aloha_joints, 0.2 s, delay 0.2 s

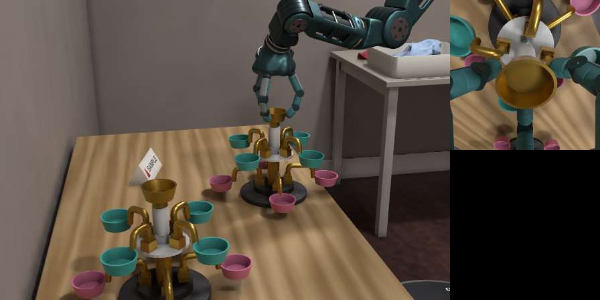R joints -23 39 70 -40 -101 -105, 574 139 213, 0 2 -100, -47 88 1, 54, tips 0 -35 152, 31 18 152, -30 17 152. Torso joints 786. Base. Camera 779 1456 598, -6 -94 -34, -100 7 -2
[-0.406, 0.675, 1.216, -0.695, -1.757, -1.835, 0.37, 0.000, -0.035, 0.152, 0.031, 0.018, 0.152, -0.030, 0.017, 0.152, 0.786, 0.000, 0.000, 0.000]

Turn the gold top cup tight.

[-0.336, 0.508, 1.520, -0.310, -1.396, -2.683, 0.43, 0.000, -0.039, 0.152, 0.035, 0.020, 0.152, -0.034, 0.019, 0.152, 0.786, 0.000, 0.000, 0.000]
